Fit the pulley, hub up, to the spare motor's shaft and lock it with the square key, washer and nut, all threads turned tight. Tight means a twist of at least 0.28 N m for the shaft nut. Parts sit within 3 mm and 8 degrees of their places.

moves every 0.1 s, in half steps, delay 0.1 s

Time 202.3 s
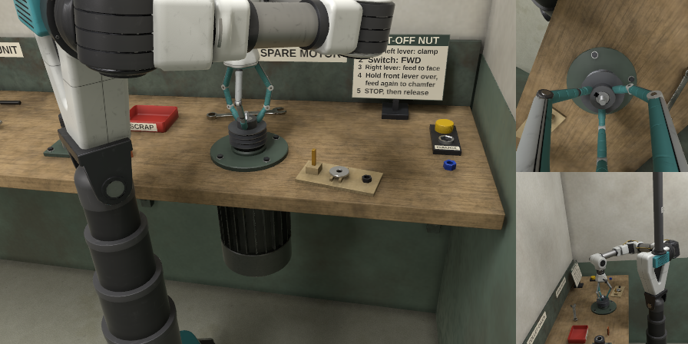C531 R487629527500600502519498598042t500473698i524515699m476514699e537554453

Rt500499500i499500500m500500501
Ri501500500m499500500
Rt500499500i501501500m499501500
Rt500499500i501501500m499501500
Rt500498500i501501500m498501500
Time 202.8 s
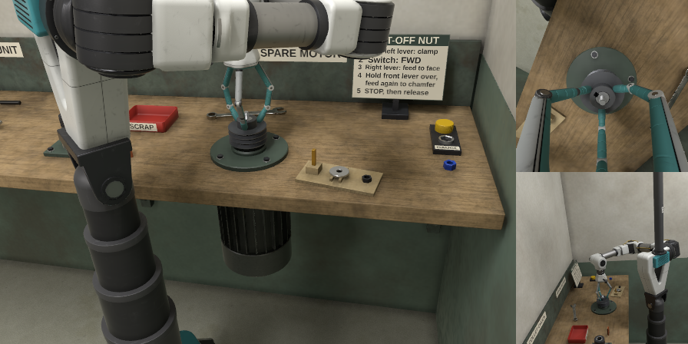C531 R487629527500600502520498598047t500470698i527516699m474515699e537554453

Rt500492501i507504500m493504500
Rt500492501i506503500
Rt500495501m495503500
hold
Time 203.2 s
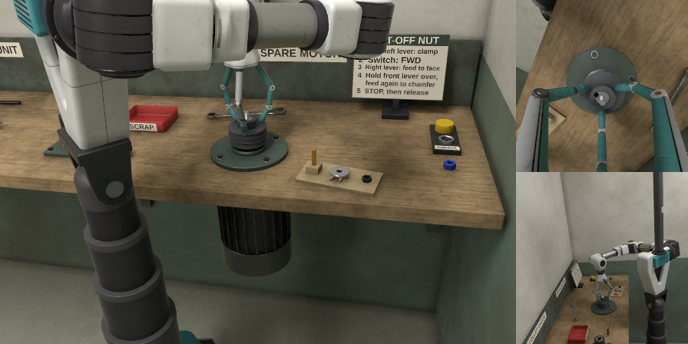C531 R487629527500600502520498598061t500463699i532519699m468518699e537554453

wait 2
R496490500
R497478499
R497456499502500499500
R501440495505500497500t500502500i498499500m502499500
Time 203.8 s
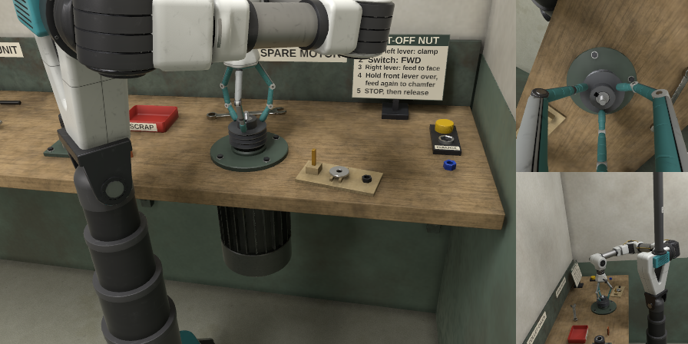C531 R487628527500600502520498598064t500462699i533519699m467519699e537553453

R512428481519502493500t500508500i493496500m507496500
R530426464532506488500t500512500i490494500m510494500
R552440439544512484500t500512500i490494500m510494500
R574460420543516482500t500501500i499499500m501500500
